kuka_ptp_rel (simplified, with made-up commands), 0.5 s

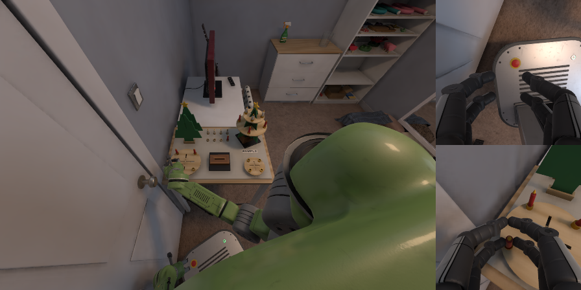R joints -30 -16 35 77 -14 -61 147, 578 -30 847, 78 -2 -62, -2 -100 0, 0, tips 18 -7 146, 18 7 145, -18 13 146, -18 -11 146. L joints -3 -32 26 39 18 -35 88, 154 174 480, 5 -8 -100, -11 -99 8, 39, tips 18 28 147, 18 -28 147, -18 -28 147, -18 28 147. Torso joints 734. Base. Head -31 53. Camera 94 -38 1573, 51 -31 -80, -52 -86 0

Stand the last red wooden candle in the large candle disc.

R: PTP_REL {A1 0.06, A2 -1.04, A3 2.12, A4 1.86, A5 2.07, A6 -3.04, A7 -0.92}
R: GRIP(21.0)
R: SET_thumb({thumb_x 0.0, thumb_y -10.1, thumb_z 1.4})
R: SET_index({index_x 0.0, index_y 11.5, index_z 1.2})
R: SET_middle({middle_x 0.0, middle_y 7.1, middle_z 1.0})
R: SET_ring({ring_x 0.0, ring_y -9.1, ring_z 1.0})
L: GRIP(39.6)
